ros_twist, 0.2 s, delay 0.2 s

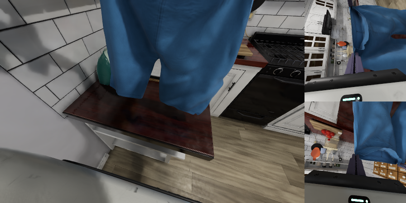R 522 -108 1388, 86 29 -42, -32 95 0, 3. L 543 224 1387, 71 -64 -29, -38 0 -93, 3. Base. Head 14 49. Camera 147 19 1324, 64 16 -75, 25 -97 0

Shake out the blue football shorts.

right_twist: {linear: {x: 0.189, y: -0.012, z: -0.002}, angular: {x: 0.02, y: -0.08, z: 0.04}}
right_gripper: {position: 0.003}
left_twist: {linear: {x: 0.183, y: -0.012, z: -0.003}, angular: {x: -0.05, y: -0.06, z: 0.14}}
left_gripper: {position: 0.000}
cmd_vel: {linear: {x: 0.000, y: 0.000}, angular: {z: 0.00}}
head: {pan: 0.00, tilt: 0.00}
